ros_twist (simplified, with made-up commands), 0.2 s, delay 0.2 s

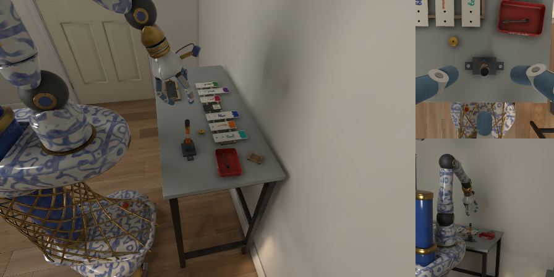R 428 42 245, 34 4 -94, -35 -92 -17, 60, tips 0 -38 146, 33 19 147, -33 19 146. Base. Camera 445 -552 620, 8 72 -68, 100 -9 3

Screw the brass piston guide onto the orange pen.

finished: true
